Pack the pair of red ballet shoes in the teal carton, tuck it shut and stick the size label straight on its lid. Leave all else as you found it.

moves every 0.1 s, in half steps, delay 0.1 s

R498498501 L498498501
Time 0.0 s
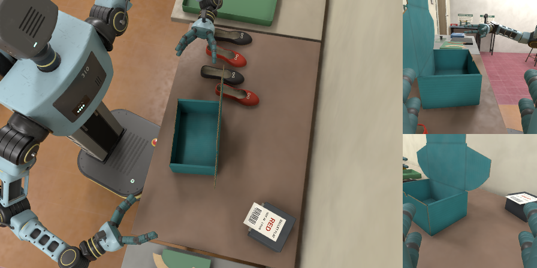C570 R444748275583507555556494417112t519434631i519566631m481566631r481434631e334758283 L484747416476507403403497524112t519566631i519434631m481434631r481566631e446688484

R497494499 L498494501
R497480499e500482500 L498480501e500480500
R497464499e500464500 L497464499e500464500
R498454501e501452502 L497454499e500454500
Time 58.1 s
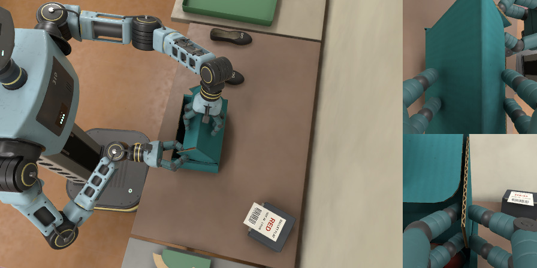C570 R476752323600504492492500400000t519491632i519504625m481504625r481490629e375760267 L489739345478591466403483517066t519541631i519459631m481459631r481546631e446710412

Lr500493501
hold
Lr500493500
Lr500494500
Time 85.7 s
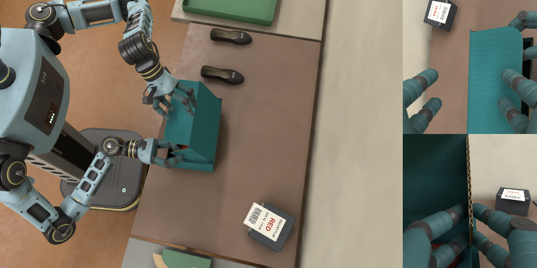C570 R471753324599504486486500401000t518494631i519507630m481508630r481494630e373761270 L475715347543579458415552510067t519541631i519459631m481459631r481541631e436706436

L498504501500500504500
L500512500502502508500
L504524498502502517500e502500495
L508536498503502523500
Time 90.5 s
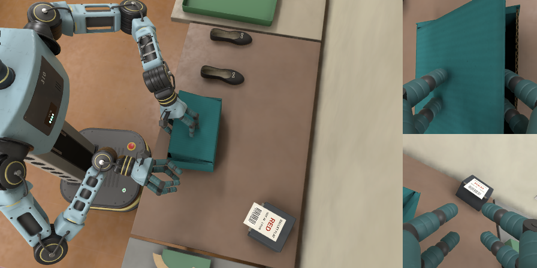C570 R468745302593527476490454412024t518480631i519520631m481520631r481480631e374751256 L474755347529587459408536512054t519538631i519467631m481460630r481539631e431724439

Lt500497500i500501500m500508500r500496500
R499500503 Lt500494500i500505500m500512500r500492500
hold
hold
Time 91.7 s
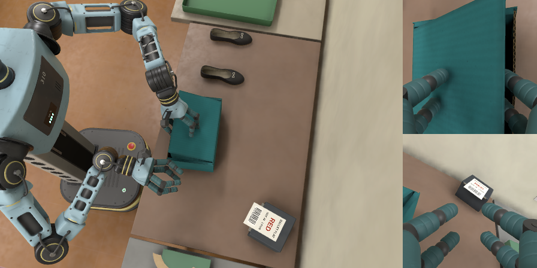C570 R470745301593528475492450414024t518480631i519520631m481520631r481480631e376751256 L474755347521589460405528513052t519537631i519470631m481457630r481539631e432722437

R541498479475494521500 L496492500504500534500t500513500i500482501m500490501r500512500
R549498478471492526500e551474495 L496494500504500531500t500519499i500478501m500484501r500518499
R556498478468490530500 L496496500503500528500t500515499m500483500r500517498
R559498479466490530500 L494498501503500523500t500506499m500486499r500507499
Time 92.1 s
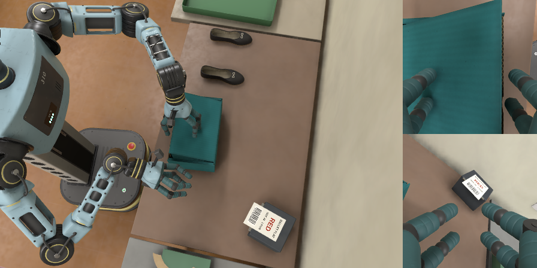C570 R479745298589537474505436424024t518480631i519520631m481520631r481480631e384747255 L473754347504592462401510513089t519555631i519451632m481443631r481555631e434721433

R559498479466490530500 L492500502502500517500t500499500r500499500
R562498480466490530500 L490502503503500514500m500496500
R563496484466490530500 L490508503502500513500i500499499
R564496486465490529500 L492510502501500511500m500501501
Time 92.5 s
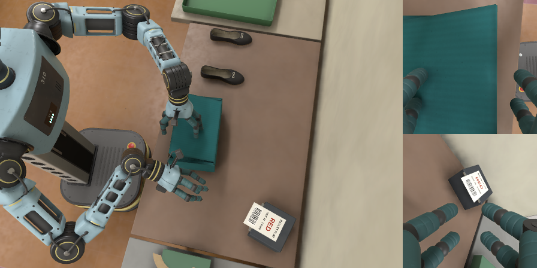C570 R490746294582548469522423440024t518480631i519520631m481520631r481480631e395742258 L471754347495593463401500513092t519554631i519447632m481435630r481555631e434720431

R565494487465490529500 L495512503500500509500m500504501r500499500
R564492486465490529500 L496510502502500508500m500506501
R558490487467492528500e559458529 L496510502502500508500m500507501
R551490490472492525500 L496512502m500508501
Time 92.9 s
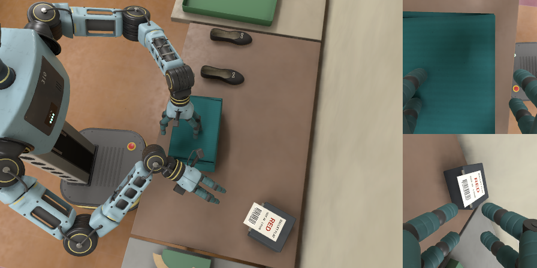C570 R502745291575554463540418460024t518480631i519520631m481520631r481480631e406736263 L471756347491593464401496513092t519554631i519446631m481436630r481554631e434721430

R539492494479494520500 L496514502501500506500m500509502
R528492497485496514500 L498516501m500510502
R514494497490498507500 Lm500511503
Lm500512503
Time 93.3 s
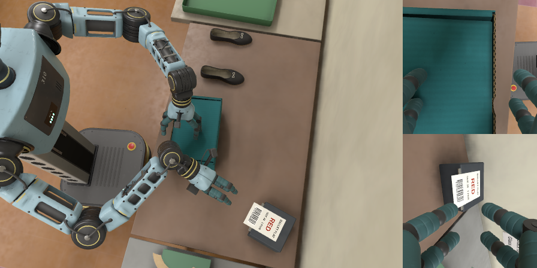C570 R508744290570558458549418470024t518480631i519520631m481520631r481480631e412732267 L471757347490593464401494513092t519554631i519446631m481437629r481554631e434721429

Lm500513503
hold
Lm500514504
Lm500515504
R500508500499500498500 Lm500516504
R504520498498500496500 Lm500517504
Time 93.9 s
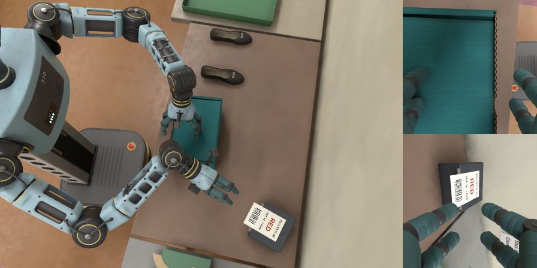C570 R509744290571557458549418471024t518480631i519520631m481520631r481480631e411732267 L471757347490593464401495513092t519554631i519446631m481439630r481554631e434721430

R509540496496500491500
R516562492492498488500 L496508500m500517503
R522580487490500485500
R528588484489500483500 Lm500517503
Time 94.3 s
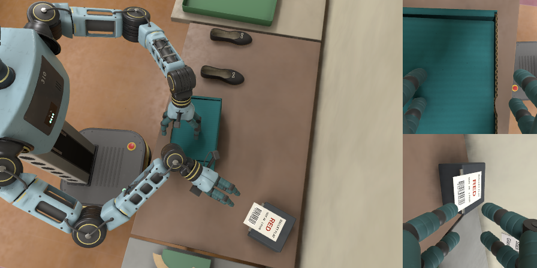C570 R511752289574552456545415474024t518480631i519520631m481520631r481480631e409735268 L471757347491593464401495513092t519554631i519446631m481441631r481554631e434721430

R532580479492500484500 L496504500
R537568479494498487500 L496496502
R539546476e513498518 L501484506497500504500
R539528476 L509470513493500504500
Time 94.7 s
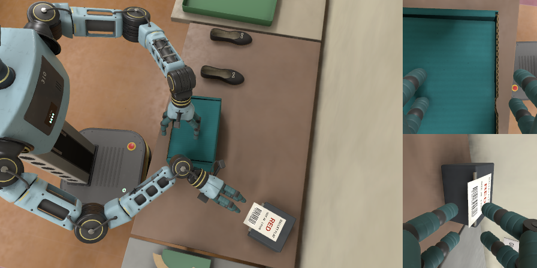C570 R518766285578543454537410478024t518480631i519520631m481520631r481480631e409738272 L471757347490593464401495513092t519554631i519446631m481449632r481554631e434721430

R536512478 L523456529487500500500m500500499
R530504480 L538448544481500498500m500493498
R522500487 L553448561474498497500m500491498
R515498490 L563450572470498497500m500493498
